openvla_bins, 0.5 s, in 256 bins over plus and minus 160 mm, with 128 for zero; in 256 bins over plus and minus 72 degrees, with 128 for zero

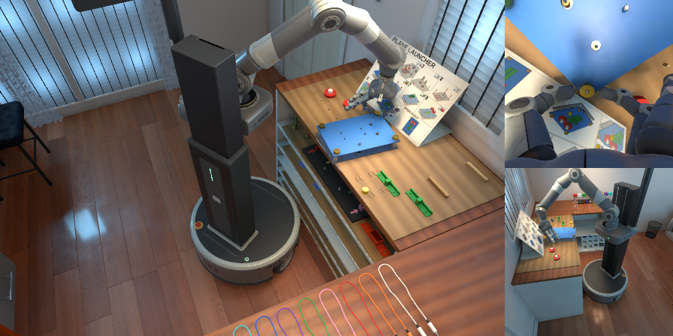R 540 -238 1610, 5 66 75, -90 -30 32, 41, tips 0 -36 157, 30 125 157, 0 28 160, -30 125 157. Base. Camera 1955, -5 -65 -76

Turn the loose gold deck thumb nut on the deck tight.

129 131 130 128 123 122 41 128 133 128 128 128 128 128 122 128 128 128 128 128 128 128
